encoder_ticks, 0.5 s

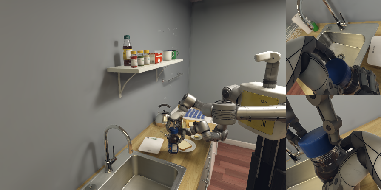R joints -6 14 -27 128 -41 -75 121, 538 -261 1063, 82 24 -52, 28 -96 -1, 68, tips 12 8 134, 25 91 135, 6 94 135, -11 90 131. L joints 96 0 -84 91 57 -96 120, 531 -264 1147, 1 -1 -100, -99 -14 -1, 59, tips 12 -13 134, 26 -88 136, 7 -87 135, -11 -47 60. Torso joints 879. Camera 1035 656 1697, -29 -92 -27, -95 31 -4
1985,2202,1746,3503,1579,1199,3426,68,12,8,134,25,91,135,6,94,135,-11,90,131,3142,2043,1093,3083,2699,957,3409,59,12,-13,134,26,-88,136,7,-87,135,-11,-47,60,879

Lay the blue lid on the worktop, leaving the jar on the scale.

1977,2230,1773,3514,1618,1218,3417,54,9,42,128,23,72,134,7,82,133,-10,84,131,3161,2075,1116,3116,2711,965,3366,44,12,-24,133,25,-82,135,7,-84,135,-11,-47,60,879
